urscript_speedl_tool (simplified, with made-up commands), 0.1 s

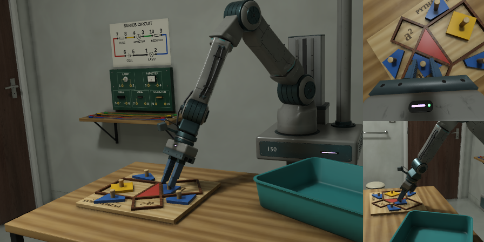R -64 396 1168, -42 87 -26, -53 0 85, 32. Base. Camera 443, -1 18 98, 100 6 0

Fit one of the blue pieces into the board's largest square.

speedl(in_tool([0.004, -0.001, -0.002, 0.00, 0.00, 0.00]), a=5)
rq_move(255)
set_base([0.000, 0.000, 0.00])
